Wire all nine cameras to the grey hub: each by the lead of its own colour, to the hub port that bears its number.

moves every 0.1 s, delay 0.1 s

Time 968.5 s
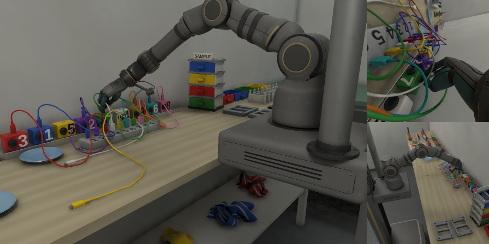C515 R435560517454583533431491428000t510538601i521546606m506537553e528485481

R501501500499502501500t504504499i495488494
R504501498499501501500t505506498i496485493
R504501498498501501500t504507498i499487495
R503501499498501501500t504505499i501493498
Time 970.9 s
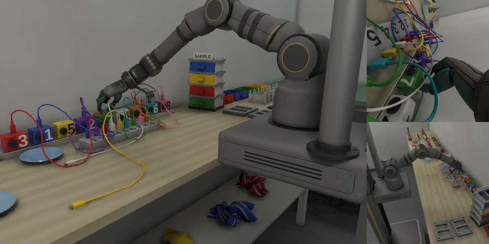C515 R435560517453582532428484433012t513522605i513556605m506537560e529485482

R499498500505490489500
R499498500506490488500m500500501
R499498500505492490500
R500499500503494493500
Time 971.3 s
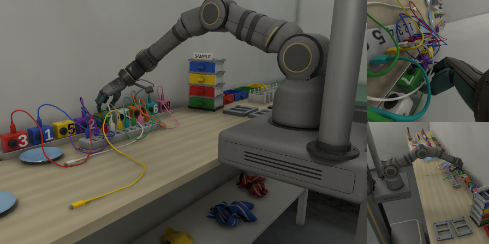C515 R434560517458585531433494426013t513521605i513557605m506537562e526487480

hold
hold
hold
hold
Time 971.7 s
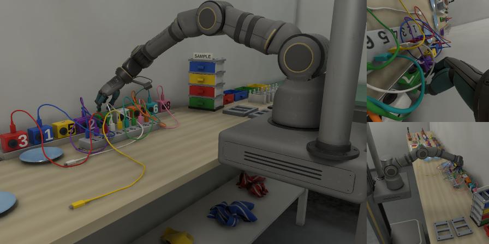C515 R434560517461587531437500422013t513521605i513557605m506537562e524489479

hold
hold
hold
hold
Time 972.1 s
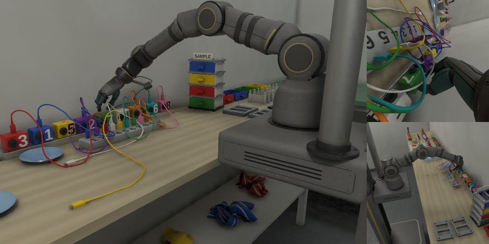C515 R434560517461587531437500422013t513521605i513557605m506537562e524489479

R502495501i500501500
R503490501500499500500
R508483505500497500500
R514480509500494500500
R522481516500492500500
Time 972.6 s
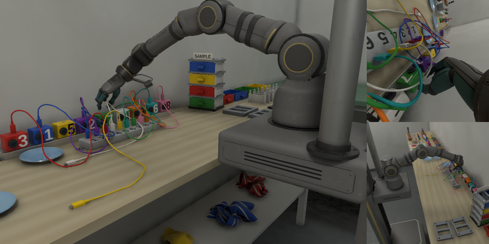C515 R435558517461587531438500422013t513521605i513557605m506537562e524487479

R528486521500490500500
R529493524500490500500
R527498522500491500500
R521501517500493500500
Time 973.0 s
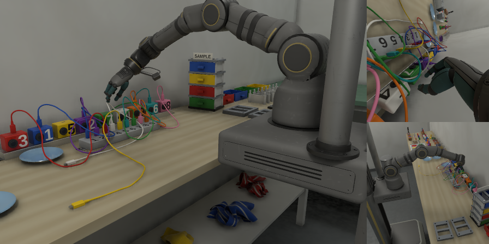C515 R442553523458587527445500416013t513521605i513557605m506537562e528486482

R515502512500495500500
hold
hold
hold
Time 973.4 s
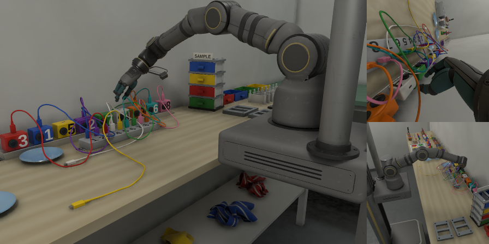C515 R448553527456587525451500413013t513521605i513557605m506537562e529488485

hold
hold
R499502502
R498506503
R497510505
